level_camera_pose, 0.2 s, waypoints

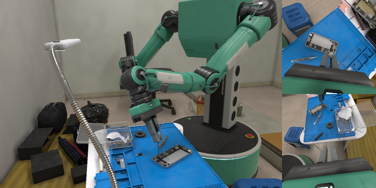R -40 309 962, 16 72 -67, -97 0 -23, 11. L 43 337 640, 34 89 -30, -64 -2 -77, 9. Camera 410, -1 28 96, 100 3 0
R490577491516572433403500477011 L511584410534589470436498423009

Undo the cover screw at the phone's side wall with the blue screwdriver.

L511584410536590474444498417000
